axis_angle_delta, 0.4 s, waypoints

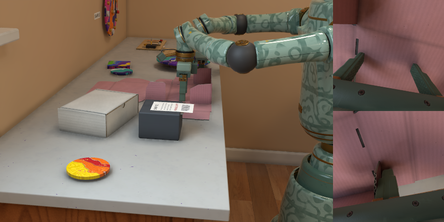R 526 -140 874, -1 -1 -100, -1 -100 1, 0. L 583 57 865, 0 0 -100, 0 -100 0, 95. Base. Camera 508 1488 1285, 9 -94 -32, -99 -10 3

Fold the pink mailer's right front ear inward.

right position: -0.1 5.5 0.0; rotation: 0.33 -0.93 0.15 0.6
left position: 0.0 0.0 -1.0; rotation: -0.18 0.98 0.08 0.3; gripper: 9.6
base: 0.0 0.0 0.0
